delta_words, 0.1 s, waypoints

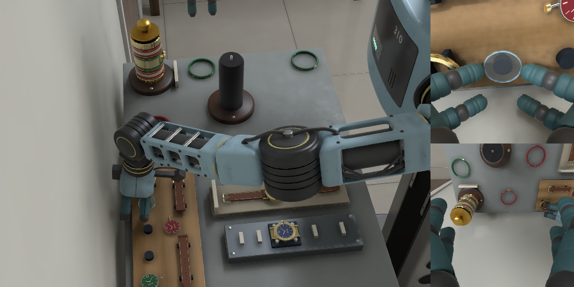R -41 694 960, 0 100 0, 10 0 -99, 112, tips 19 -66 131, 19 66 131, -19 66 131, -19 -66 131. L -176 1043 702, -12 99 0, -2 0 -100, 31, tips 19 23 109, 19 -24 109, -19 -23 109, -19 23 109. Base. Camera 1057, -1 77 64, 100 2 0

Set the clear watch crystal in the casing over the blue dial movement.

R near 1 L right 0 cw 1 open 1t500501500i500500500m500500500r500501500 B500500500
